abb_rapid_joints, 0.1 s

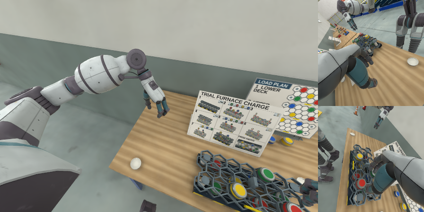R joints -22 49 52 138 98 -92 -38, 300 -416 244, 0 -1 -100, 49 87 -1, 56, tips 21 20 153, 34 96 155, 9 96 155. L joints 66 57 -51 118 107 -84 -56, 495 180 240, 0 0 -100, 35 94 0, 57, tips 21 -19 153, 34 -96 155, 9 -97 154. Torso joints 544. Base. Head 20 46. Camera 136 27 674, 65 24 -72, 34 -94 0
T_ROB_R: MoveAbsJ [-22.1,49.4,52.3,138.5,98.4,-92.0,-38.3], vmax, fine, tool0;
T_ROB_R: g_MoveTo 56.3;
T_ROB_R: Set_thumb [21.3,19.6,153.4];
T_ROB_R: Set_index [34.2,96.4,154.9];
T_ROB_R: Set_middle [8.8,96.2,154.7];
T_ROB_L: MoveAbsJ [66.1,57.2,-51.0,117.8,107.2,-84.2,-55.7], vmax, fine, tool0;
T_ROB_L: g_MoveTo 56.7;
T_ROB_L: Set_thumb [21.1,-19.3,153.2];
T_ROB_L: Set_index [33.6,-96.0,154.6];
T_ROB_L: Set_middle [8.9,-96.6,154.3];
Set_torso [544.0];
Set_base [0.0,0.0,0.0];
Set_head [19.9,46.0];

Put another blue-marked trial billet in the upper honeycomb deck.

T_ROB_R: MoveAbsJ [-21.7,50.2,51.2,137.6,98.2,-91.5,-38.2], vmax, fine, tool0;
T_ROB_R: g_MoveTo 56.4;
T_ROB_R: Set_thumb [21.1,19.3,153.5];
T_ROB_R: Set_index [34.2,96.3,154.9];
T_ROB_R: Set_middle [8.9,96.4,154.7];
T_ROB_L: MoveAbsJ [66.3,56.5,-51.3,116.7,107.0,-84.6,-56.0], vmax, fine, tool0;
T_ROB_L: g_MoveTo 56.5;
T_ROB_L: Set_thumb [21.1,-18.9,153.2];
T_ROB_L: Set_index [33.3,-96.7,154.6];
T_ROB_L: Set_middle [9.4,-96.6,154.6];
Set_base [13.5,-1.8,0.0];
